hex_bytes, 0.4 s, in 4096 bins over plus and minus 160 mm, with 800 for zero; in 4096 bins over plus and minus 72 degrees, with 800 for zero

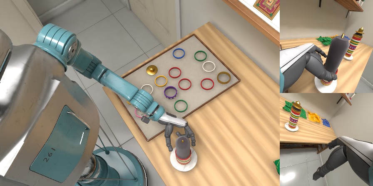R -98 814 -210, 0 100 0, 97 0 -24, 96, tips 15 -12 123, 21 106 124, 4 106 125. L 3 985 293, 15 60 -78, -98 0 -18, 47, tips 15 -4 125, 15 -89 126, 6 -44 74. Base. Camera 1119, -14 87 47, 99 15 0

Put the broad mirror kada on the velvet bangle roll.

800800800800800800000800800800800800800800800800A037224547D080D82481E800800800800800800800800800800800800
